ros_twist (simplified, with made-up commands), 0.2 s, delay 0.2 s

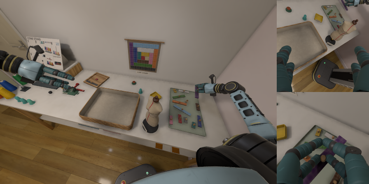R 475 -619 201, 76 3 -65, 5 -100 0, 0, tips 19 -7 131, 19 6 130, -19 13 131, -19 -11 131. L 523 174 435, 2 -74 -68, -82 -40 41, 112, tips 19 66 131, 19 -66 131, -19 -66 131, -19 66 131. Base. Camera 129 -26 697, 65 -21 -73, -31 -95 0

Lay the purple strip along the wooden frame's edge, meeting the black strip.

right_twist: {linear: {x: 0.110, y: 0.050, z: 0.207}, angular: {x: -0.03, y: 0.04, z: -0.21}}
right_gripper: {position: 0.000}
right_thumb: {thumb_x: 0.000, thumb_y: 0.000, thumb_z: 0.000}
right_index: {index_x: 0.000, index_y: 0.000, index_z: 0.000}
right_middle: {middle_x: 0.000, middle_y: 0.000, middle_z: 0.000}
right_ring: {ring_x: 0.000, ring_y: 0.000, ring_z: 0.000}
left_twist: {linear: {x: 0.000, y: 0.000, z: 0.000}, angular: {x: 0.00, y: 0.00, z: 0.00}}
left_gripper: {position: 0.112}
left_thumb: {thumb_x: 0.000, thumb_y: 0.000, thumb_z: 0.000}
left_index: {index_x: 0.000, index_y: 0.000, index_z: 0.000}
left_middle: {middle_x: 0.000, middle_y: 0.000, middle_z: 0.000}
left_ring: {ring_x: 0.000, ring_y: 0.000, ring_z: 0.000}
cmd_vel: {linear: {x: 0.000, y: 0.000}, angular: {z: 0.00}}
